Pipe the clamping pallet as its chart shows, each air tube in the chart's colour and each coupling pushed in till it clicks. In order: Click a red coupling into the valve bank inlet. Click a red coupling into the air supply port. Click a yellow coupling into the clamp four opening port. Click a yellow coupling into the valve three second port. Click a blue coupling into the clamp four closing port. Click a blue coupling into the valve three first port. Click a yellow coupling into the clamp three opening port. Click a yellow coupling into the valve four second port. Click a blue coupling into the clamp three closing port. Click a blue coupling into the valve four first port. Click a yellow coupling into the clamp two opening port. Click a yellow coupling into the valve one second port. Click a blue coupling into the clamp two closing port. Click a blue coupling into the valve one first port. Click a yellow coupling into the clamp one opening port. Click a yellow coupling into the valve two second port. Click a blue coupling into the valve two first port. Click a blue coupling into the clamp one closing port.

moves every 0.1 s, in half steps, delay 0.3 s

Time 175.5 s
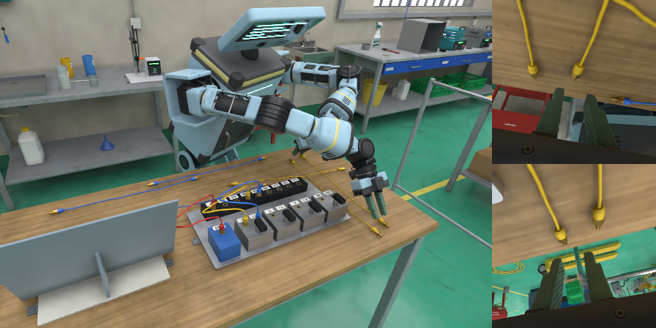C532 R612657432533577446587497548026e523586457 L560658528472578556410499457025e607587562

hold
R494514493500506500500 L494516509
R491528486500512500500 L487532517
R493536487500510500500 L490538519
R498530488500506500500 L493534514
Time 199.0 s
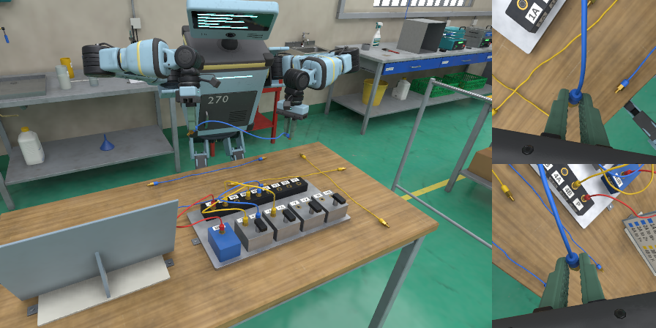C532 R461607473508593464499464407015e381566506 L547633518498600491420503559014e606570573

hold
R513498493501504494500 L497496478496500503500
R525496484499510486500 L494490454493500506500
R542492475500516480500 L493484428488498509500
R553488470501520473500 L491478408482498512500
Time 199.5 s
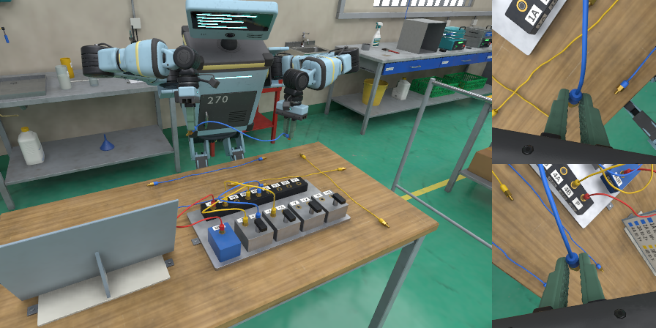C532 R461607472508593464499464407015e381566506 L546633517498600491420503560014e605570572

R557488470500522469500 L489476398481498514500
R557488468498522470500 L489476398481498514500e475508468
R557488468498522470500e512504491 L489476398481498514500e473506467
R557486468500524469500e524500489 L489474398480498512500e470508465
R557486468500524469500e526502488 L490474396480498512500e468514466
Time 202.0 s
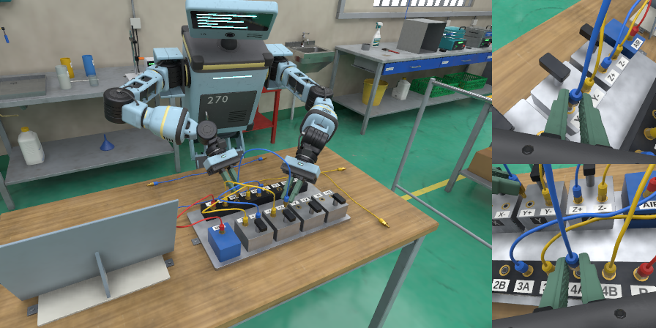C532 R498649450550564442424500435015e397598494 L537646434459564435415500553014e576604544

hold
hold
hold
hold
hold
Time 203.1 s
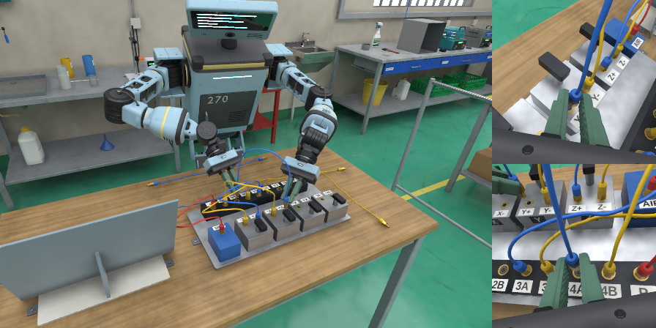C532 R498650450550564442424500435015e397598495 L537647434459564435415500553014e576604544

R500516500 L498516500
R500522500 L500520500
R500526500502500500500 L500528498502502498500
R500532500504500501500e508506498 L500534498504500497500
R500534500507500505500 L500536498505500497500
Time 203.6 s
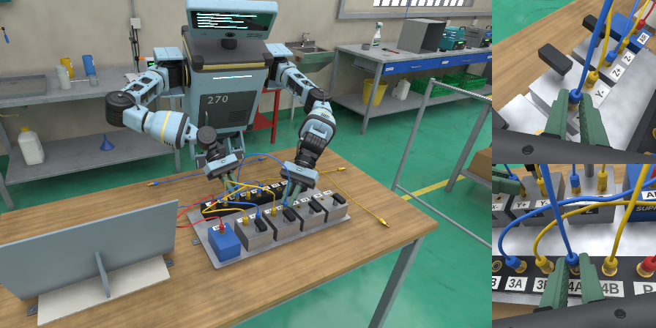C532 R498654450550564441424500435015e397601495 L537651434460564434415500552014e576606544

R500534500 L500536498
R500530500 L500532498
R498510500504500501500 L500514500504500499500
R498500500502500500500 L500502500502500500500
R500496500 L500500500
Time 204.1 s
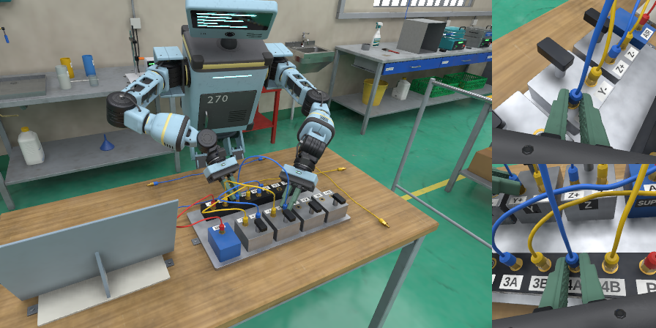C532 R498657450550564441424500435015e398602495 L537653434460564434415501552014e574608544

hold
hold
hold
hold
hold
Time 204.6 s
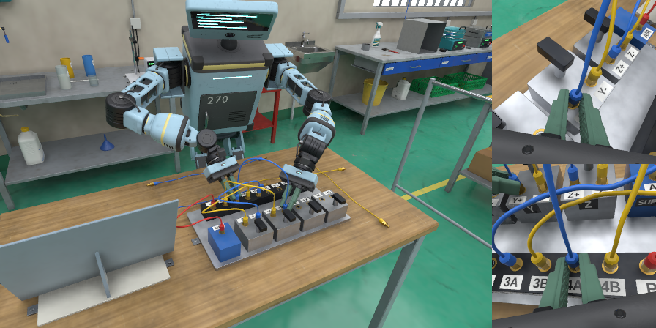C532 R498657450550564442424501435015e397602495 L537653434460564434415501553014e575608544

R498496500498500500511 L500498500500500500511
hold
L500500500
R495494507 L501490504
R487478515 L504468507
R477454527 L509436512
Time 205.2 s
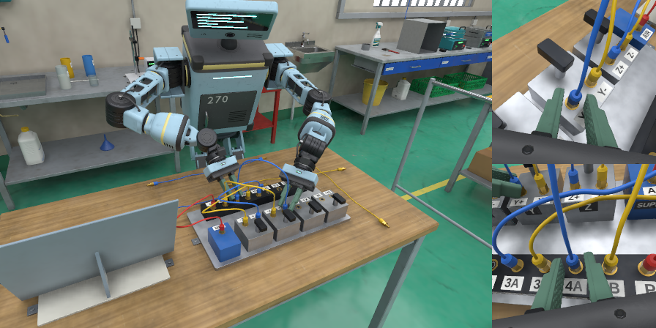C532 R498656449550564441424500435026e397602495 L537653433460564434415501553025e575608544

R468436541502498502500e461458510 L510412518
R468440554504494511500 L513398522
R474460563506490521500 L513398524
R483484563508486527500 L515398521
R490500557508482529500 L515396521
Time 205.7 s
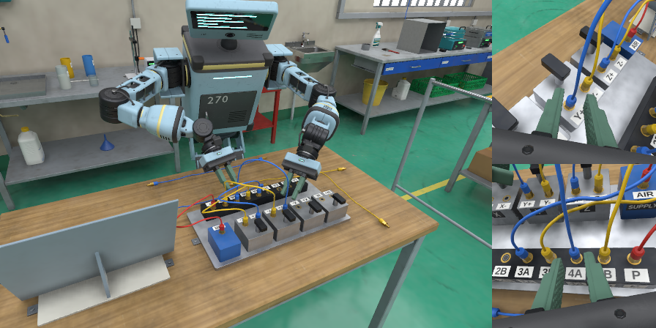C532 R493647455550564442424500435026e391597496 L538640436460564434415501552025e581601546

R493506555509482531500e523466493 L521410532505504495500e520442518
R493506555509484531500e527464492 L533432550510506488500
R495506552508484529500 L544470562514508481500
R495506552508484529500 L549510567519512475500
R494506550510484529500 L549534567523512473500
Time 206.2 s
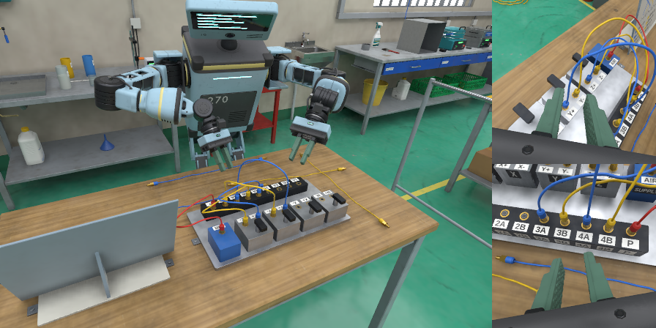C532 R489642471540578453435488425026e391587496 L543613443461565436415501553025e588585551

R494506548510484530500 L551542567525512472500
R495504542509484531500 L551540567523512473500
R496504540508482529500 L551540567523512473500
R499504535508484529500e550474496 L548536565523512473500
R502504530508484529500 L548534565523514473500
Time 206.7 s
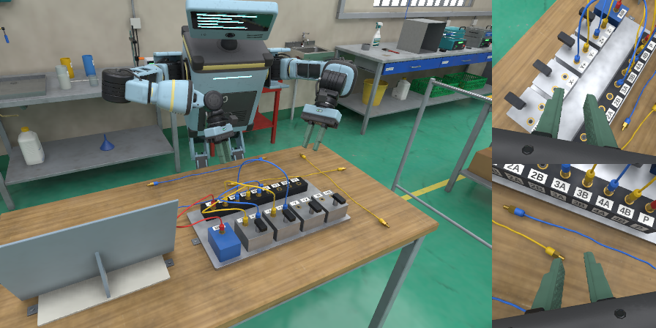C532 R488643485523590464452479415026e400581494 L555614460472583452422509562025e597579559

R505502525508484529500 L548534565523514473500
R506502521508484529500 L550534563522512471500e512488518
R509502512508484529500 L550534563522512471500e510484516
R510504508508484529500 L548534563523512473500
R513504501508484529500 L548532563523510473500
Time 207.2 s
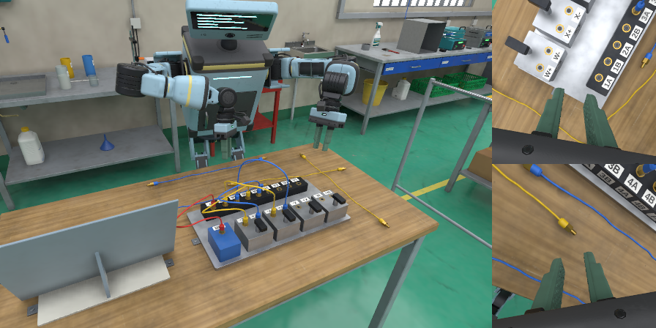C532 R488644494503596474472476407026e413575493 L569624478490596472433514573025e602577565

R516502497508482529500 L550530563523512473500
R518500490508482529500 L552532565523512473500
R521500485508484529500 L552532565523512473500
R523502483508484529500 L550530565523512473500
R521502483508484529500 L553530567521512471500
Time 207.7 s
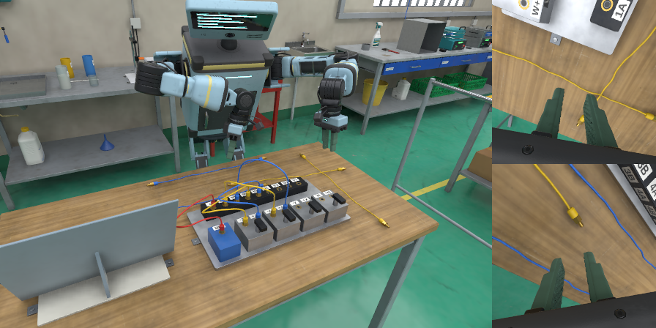C532 R491645496480596480494478403026e429574493 L582633495514599492446514583025e605575570

R519506484506484529500 L550532565521512471500
R517514484506484529500e568510521 L550538561523512473500e509502512
R514532489508484529500e568512524 L541554551523510473500
R506552491508484527500e566526523 L530570537521510473500
R501560496507484523500 L517572521520510477500
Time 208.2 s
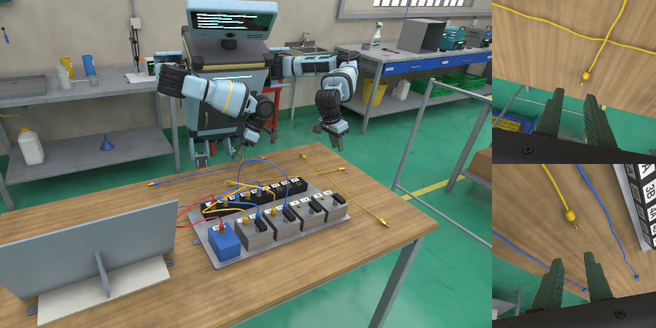C532 R496646492457589483513487402026e446576496 L597641513539592508459510591025e609576576

R500556498504488520500 L508562509515508483500
R500536498502492512500 L502538500506504491500
hold
L500502500
L500500500500500500500
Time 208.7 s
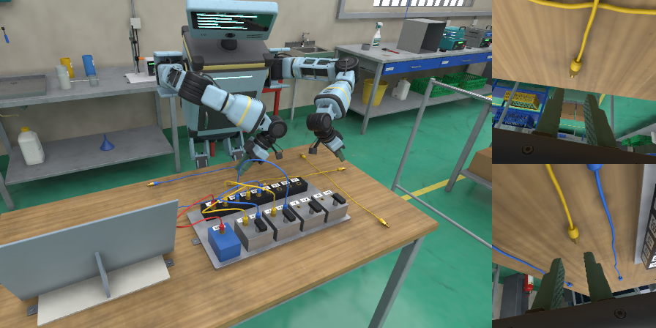C532 R498658490440578482528499404026e461584501 L604658522560578519469501595025e607581571

hold
R495510497500502500500 L504512499
R490526490 L508528498500502500500
R487534488500502500500 L510536498
R490534492 L510536498
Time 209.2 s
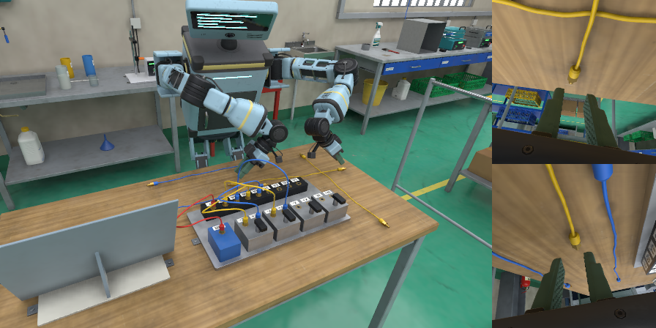C532 R498660490439577481530500405026e462585502 L604660522561577520469500595025e607583570

R493526495 L508528500
R496520499 L506522501
R496512499 L504512501
R498506500
hold
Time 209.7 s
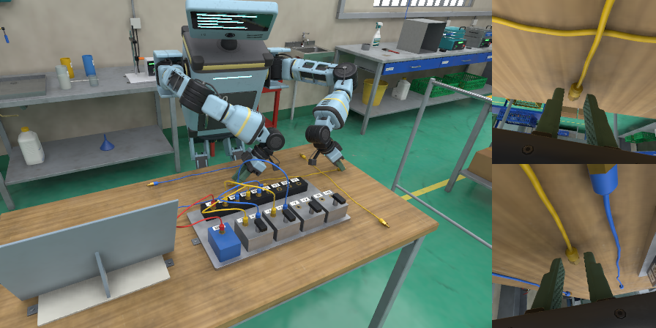C532 R495667487438576482529501404026e461590501 L606668522561577519470500595025e606587569

R502500500500500500475 L500500500500500500475
hold
R500500500
hold
hold
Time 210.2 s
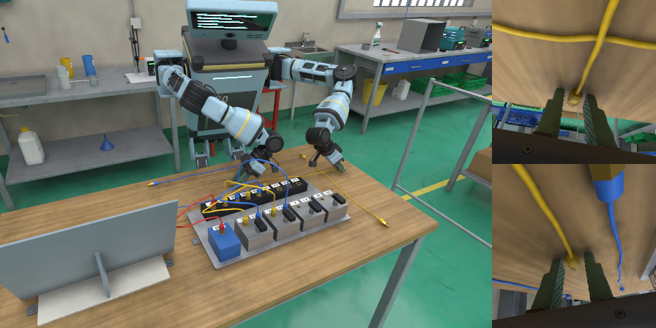C532 R495669487438576482529500404026e461591501 L607670522561577519470500595017e606588569

hold
hold
hold
hold
hold
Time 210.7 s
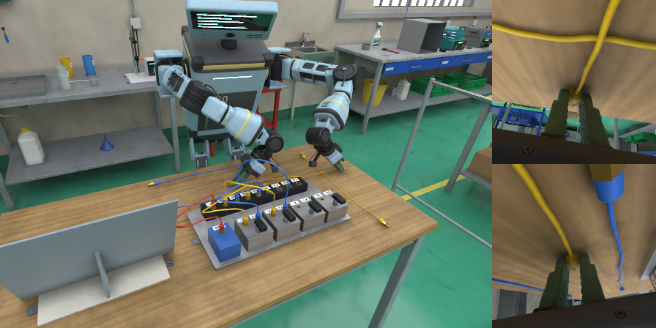C532 R495669487438576482529500404015e461591501 L607670522561577519470500595014e606588569

R500478500499504494500 L498480500497498505500
R502454502495508487500 L498456498494496509500
R506430501494512479500 L493428495489494517500
R510420500493514475500 L488416490486494521500
R518424496492516473500 L477418470483492526500e510460527
R527446494492518471500 L465434452483490528500
R535466491491518469500 L456448436483492528500
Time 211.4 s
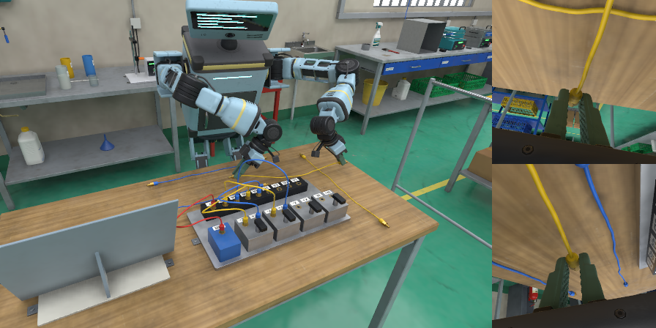C532 R496658487446583482522494403015e456584499 L606659521553583516467503594014e609584573

R539476490491518469500 L450458429481492528500
R541484491492518471500 L448466427481492528500
R543486491491518469500 L445468424479492529500
R543488489491516469500 L445470424479490529500
R541488489491516469500e487490499 L448468425481490528500
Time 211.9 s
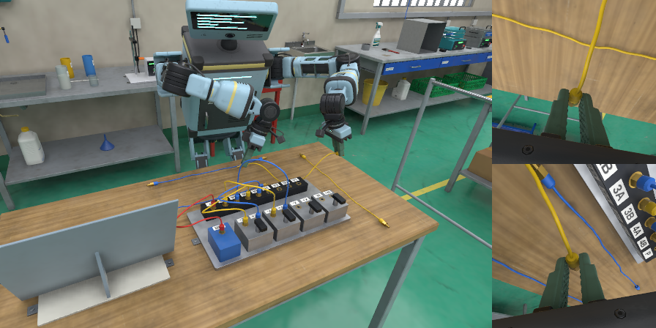C532 R504646486468593482502482402015e448575497 L595643506529596505458508590014e609577574

R543486489491516469500e492490500 L448468425481492528500
R543486489490518470500e492492500 L448468425479492529500
R541488489491518469500 L448468425479492529500
R541488489491516469500 L448468425481490528500
R541484489491516469500 L448464425481490528500
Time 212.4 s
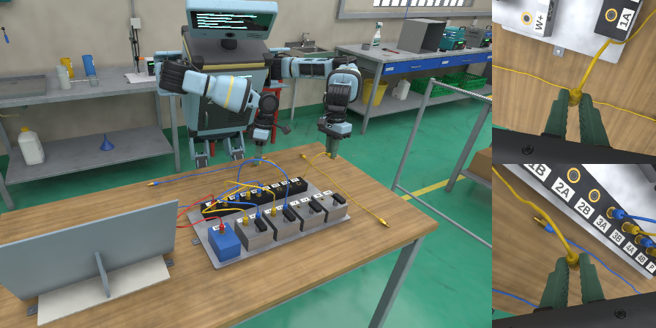C532 R516642483492597478481476405015e446573497 L581634486503599489448511585014e603578566

R539486490491518469500 L448466425481492528500
R541486489490518470500 L449464425479492529500
R541484489490516470500 L449462423479490529500
R541482489491516469500 L449464423481490528500
R540482487491516469500 L447468423481492528500
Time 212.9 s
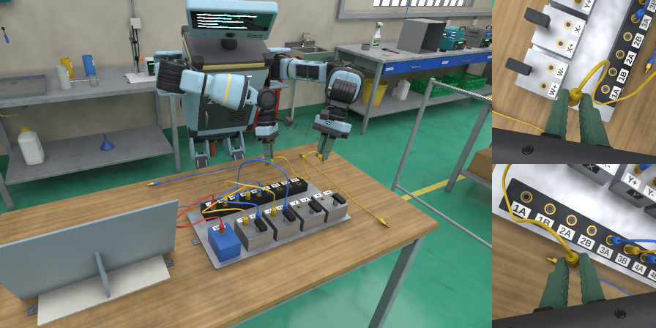C532 R527639480515594469458477412015e444572496 L566625465478593472438509578014e595580557

R540484487491516469500 L450488427479492527500
R541486489491518469500 L456514436479490527500
R538496488490518470500 L472550455483492524500
R534510489490518470500e512518499 L486578474488494519500
R525542493491516469500e511536496 L494596489491494514500
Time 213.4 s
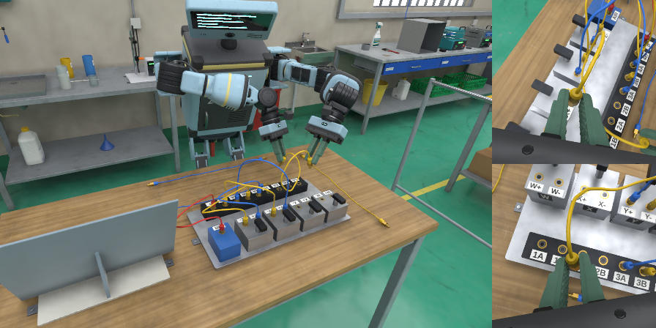C532 R538634476534584457440485422015e444573496 L552619445458578454430505571014e583585547

R515566495492514471500 L497594495490496512500e513560514
R505570497493512477500 L500580498492496510500
R502552500495508485500 L500554498495498507500
R500530500496504493500 L498530502
L498510502
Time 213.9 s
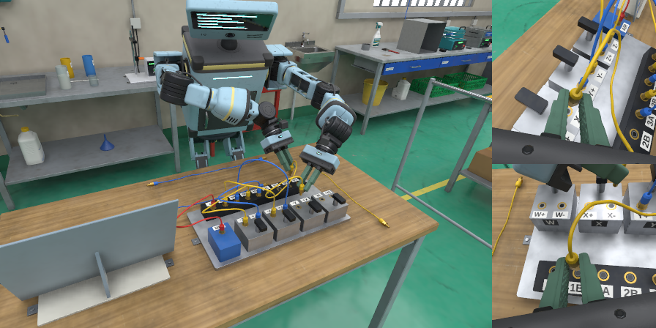C532 R545644474547568444426497433015e446581495 L549641440450566444426501567014e583601547

R500500500
L500500500
hold
hold
hold
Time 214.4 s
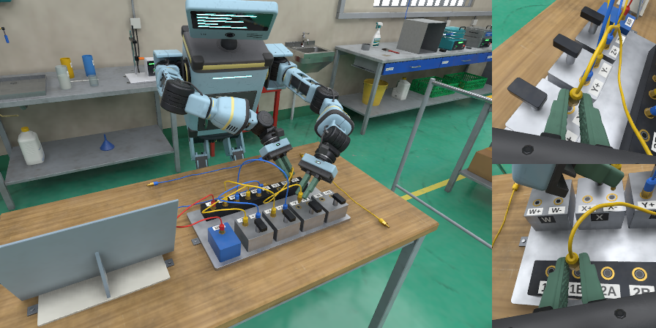C532 R545649474549565442424499435015e446588495 L549646440449564443426500567014e583606548

hold
R500508500502500498500 L500510500
R500516502 L500518500
R498518500 L500520500500500502500
R500516500 L500516500
R500516500 L500516500
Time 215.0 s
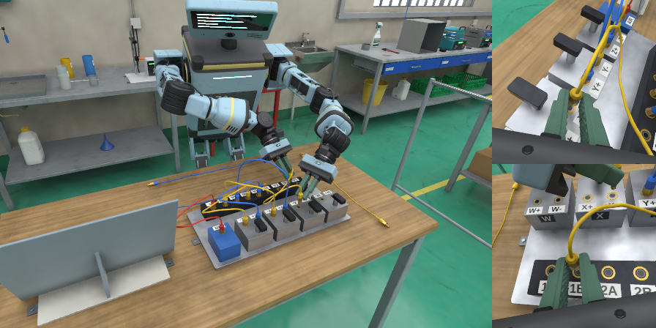C532 R545651474549565442424500435015e446589495 L549648440449564443426500567014e583606548

R500516502 L500516500
R500518500 L500518500
R500526500 L500528500
R500532500505500503500e509510502 L500534500504500497500
R500534500 L500536500505500497500
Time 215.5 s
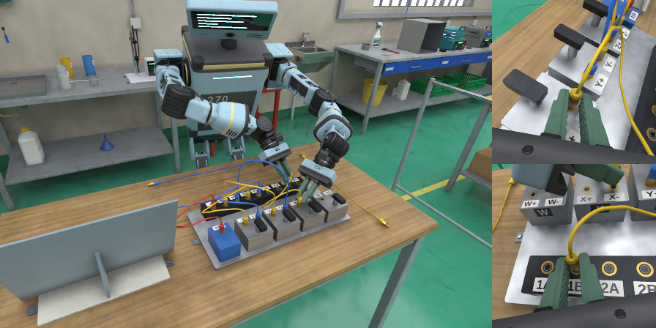C532 R545654474550564442424500435015e446592494 L549651440448564443426500567014e582608548

R500534500 L500536498
R500526500 L500532498
R500510500505500503500 L500514500504500497500
R500500500502500502500 L500502500502500500500
R500496500 L500500500
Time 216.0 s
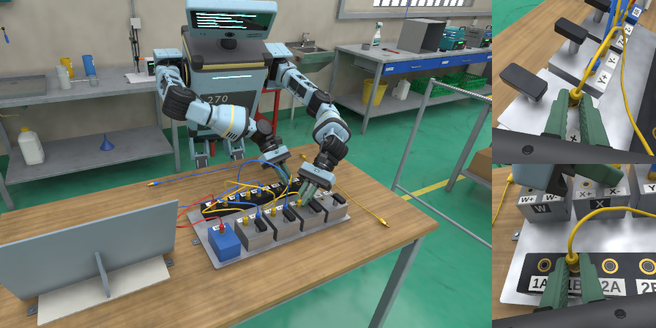C532 R545657474550564441424500435015e447594495 L549654440449563442425500566014e580610548

hold
hold
R498496500500500500511 L500498500500500500511
hold
hold
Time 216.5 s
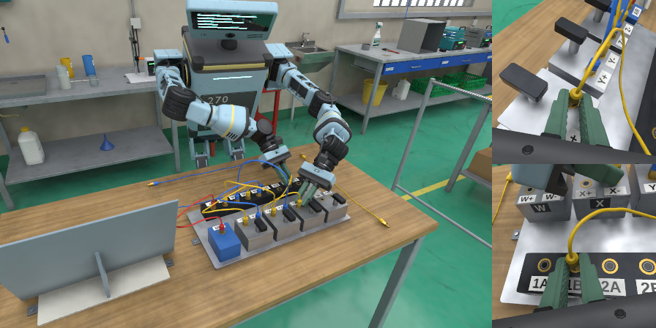C532 R545657474549565442424500435015e447594495 L549654440449564443425500566014e581610548

R500502500 L500502500
R498492502 L500490502
R497474505 L503468505
R492450510e489462498 L508438509
R489428515e485444499 L511412512
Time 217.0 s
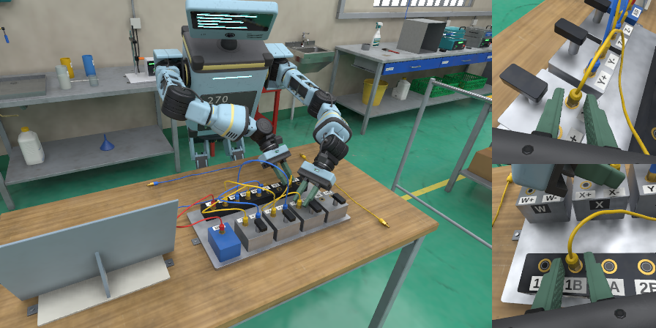C532 R545656474549565442424500435026e447593495 L549653440448564443425500567025e581610548

R487414515 L513394516
R487412515 L512392516
R484410513 L512392516
R487410515e483440508 L513392516
R485412515500500502500e482438510 L513392514
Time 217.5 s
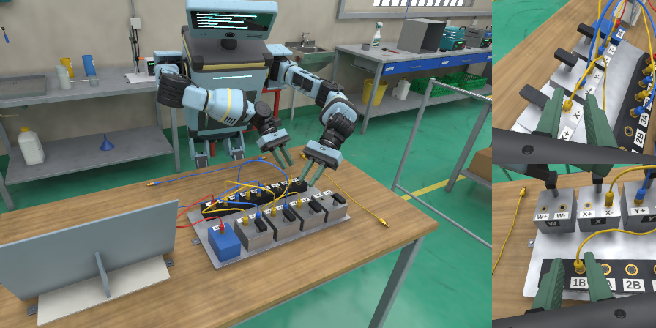C532 R542639477550565442424500435026e443583494 L552632443449563442425500566025e588600551

R481414518e478444511 L513390514e498468502
R468424521502496508500e468448511 L510392518503502495500e495436507
R448444527503490516500 L507402523506502491500
R433462532503486522500 L500416529511504485500
R427488534505484525500 L487464537520506477500
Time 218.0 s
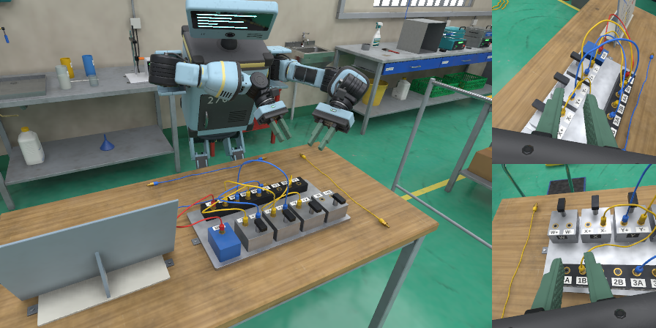C532 R537615482549565442424500435026e437568496 L555603447448564443425499567025e591587553

R425502530506484527500 L483496538522506471500
R424506528506484527500 L483508536524506470500
R427506530506482527500e453482508 L482510539524506470500
R427506530506482527500e453482510 L480510541522508471500
R427504530506484527500 L481510545522508471500
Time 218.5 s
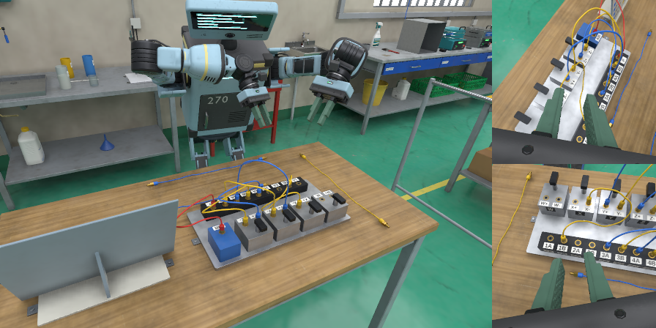C532 R519609490541577451435487425026e424559498 L553590456460580455429504570025e587570553

R426506528506484527500 L480512549524506470500
R426504526504484528500 L475506556524506468500
R423508524506484527500 L473508565524506468500
R425510522506482527500 L469506574524508470500
R426512518506482527500 L464506583524508470500
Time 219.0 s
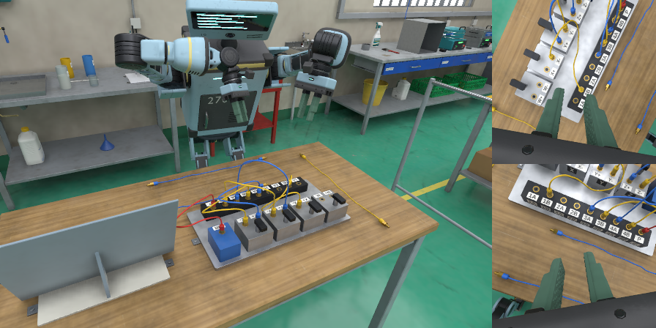C532 R499610499528588461453477415026e411555500 L548592468483596476435507575025e580562552

R427514513506484527500e463500510 L462506592524506470500
R428518509506484527500e465502509 L459506598523506473500
R427520505504484528500e467506507 L456504603523506475500e483458518
R426524499504484528500e466512505 L457504605521506475500e476448521
R427528495506484527500e466516505 L456502603519504475500e473456518
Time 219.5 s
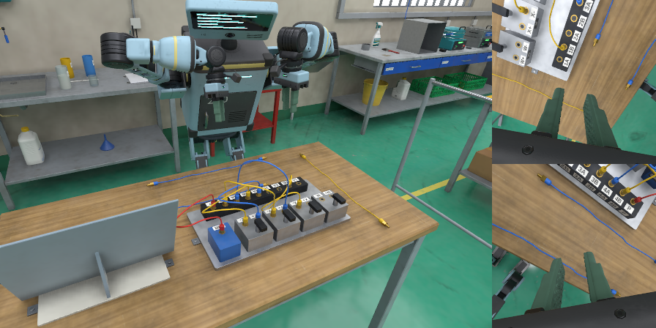C532 R479613504511594469473472408026e400556502 L538594490510599498442508581025e576555553

R429532490506484527500 L457504605520504477500e473470510
R431534484504482528500 L456506603520506477500e470476504
R430536478504482528500 L456512601520506477500e463478500
R432540476506484527500 L461534588518504480500
R435542471506484527500 L469564568517502482500
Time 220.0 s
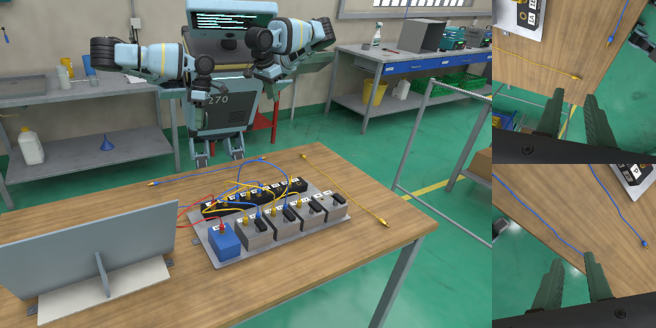C532 R460620503491596473495473404026e390559504 L527595518533593514447506585025e571544558

R435544465504484528500 L480588543514502487500
R435548463504484528500 L492604520511502492500
R435548465503484526500 L497608507507502494500e482546463
R436548466505482525500 L500610502505502495500e480550463
R440548468505482525500 L500608500505500495500e480556463
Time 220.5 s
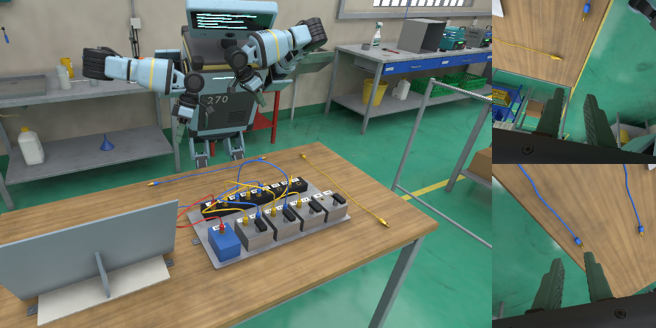C532 R441632495471592475517479404026e382567505 L519610536549584525451503587025e562545554

R447554470504484528500 L500608500505500495500e478562464
R458562476504484528500 L500610500503502495500e477566466
R472570485503482526500e530522477 L500610500503502495500e473566469
R486566493503484524500e539520473 L500596500504502497500e480566474
R495554497502488518500e540518475 L500572500504502497500e490560482
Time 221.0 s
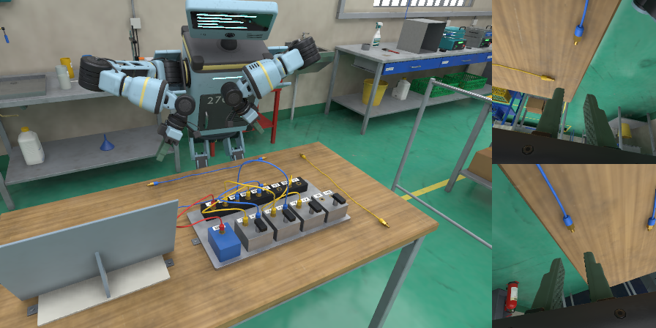C532 R425646487453584473536491407026e377575505 L520640537554579529452501588025e556559543

R498536500502492512500 L502546502
R500514500 L500518500
hold
R500500500
hold
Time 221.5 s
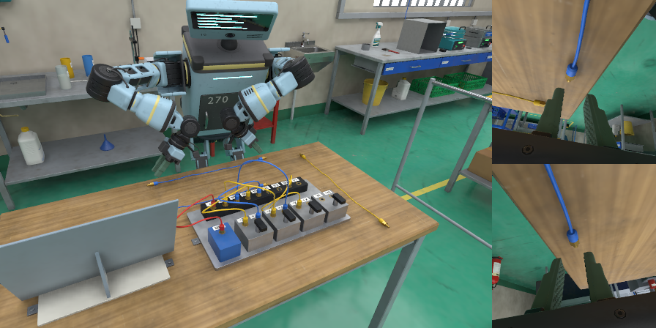C532 R422660485443576470547500412026e386581499 L520660537557577530453500588025e551575537

R499508496500502500500 L506510499
R496524491500504500500 L513526495
R494534491 L518536496
R494534493 L516536497
R495528495 L510530500
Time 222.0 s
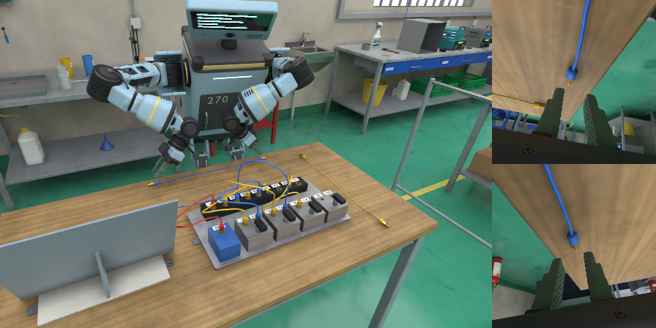C532 R422661485443576470546500411026e386581499 L520662537557577530453500588025e551576537

R495520497 L507524503
R498512498 L504514501
hold
R500502500
R500500500500500500475 L500500500500498500475
